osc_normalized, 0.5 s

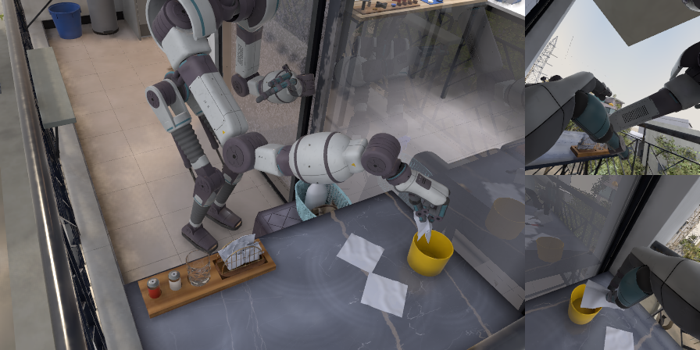R 1013 -216 938, 21 17 -96, 97 11 23, 0, tips 21 45 154, 25 64 155, 9 55 79. L 346 -57 1002, -31 -94 -16, -59 32 -75, 119, tips 21 14 152, 30 -130 154, 6 -130 154. Base. Camera 1095 -1163 1767, -42 63 -65, 80 59 5

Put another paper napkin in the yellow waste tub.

[0.182, 0.237, -0.598, 0.059, 0.047, 0.402, 1.00, 0.000, 0.000, 0.000, 0.000, 0.000, 0.000, 0.000, 0.000, 0.000, 0.000, 0.000, 0.000, 0.000, 0.000, 0.000, -1.00, 0.000, 0.000, 0.000, 0.000, 0.000, 0.000, 0.000, 0.000, 0.000, 0.000, 0.000, 0.000]
